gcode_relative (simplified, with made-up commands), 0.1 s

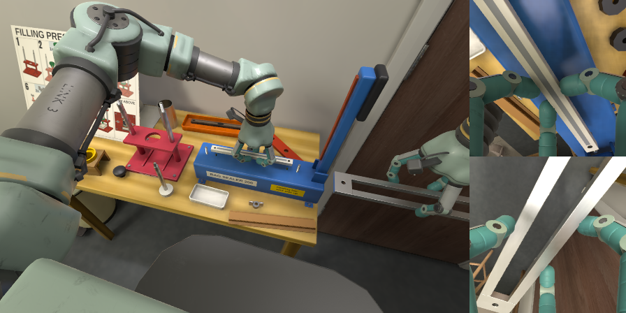R 442 -259 1070, 0 0 -100, 100 5 0, 68, tips 0 -44 147, 36 20 146, -36 20 146. L 514 91 963, -1 -1 -100, 100 6 -1, 20, tips 0 21 133, 14 -8 132, -14 -8 133. Base. Head 17 50. Camera 101 21 1476, 61 19 -77, 29 -96 0

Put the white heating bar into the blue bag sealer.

T1 G91 G1 X0.0 Y0.0 Z0.0 A0.0 B0.0 C0.0 S52.4
T2 G91 G1 X-0.6 Y0.4 Z-0.6 A0.0 B0.0 C0.0 S5.1
